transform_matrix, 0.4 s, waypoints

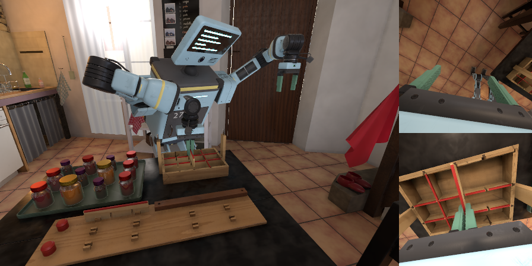R 384 -153 832, -4 1 -100, -35 -94 0, 3. L 465 367 1079, 0 0 -100, 0 -100 0, 110. Base. Camera 1002 -505 1172, -79 51 -33, 55 84 -1
right matrix: 0.935 -0.352 -0.044 0.384 -0.352 -0.936 0.011 -0.153 -0.045 0.005 -0.999 0.832; gripper: 0.003
left matrix: 1.000 0.001 0.000 0.465 0.001 -1.000 0.000 0.367 0.000 0.000 -1.000 1.079; gripper: 0.110
base: 0.000 0.000 0.000

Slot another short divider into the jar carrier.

right matrix: 0.935 -0.352 -0.044 0.385 -0.351 -0.936 0.011 -0.152 -0.045 0.005 -0.999 0.822; gripper: 0.000
left matrix: 1.000 0.001 0.001 0.465 0.001 -1.000 0.000 0.367 0.001 0.000 -1.000 1.079
